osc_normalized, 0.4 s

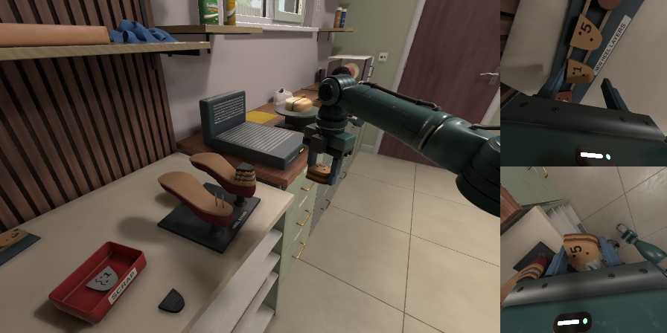R 611 -182 1009, -1 0 -100, -79 -61 0, 55. L 354 701 879, 0 0 -100, -11 -99 0, 70. Base. Head 0 30. Camera 120 0 1317, 87 0 -50, 0 -100 0

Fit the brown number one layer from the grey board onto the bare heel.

[0.000, 0.000, 0.000, 0.000, 0.000, 0.000, 0.11, -0.022, 0.022, -0.080, 0.003, -0.002, 0.007, -0.22, 0.000, 0.000, 0.000, 0.000, 0.000]
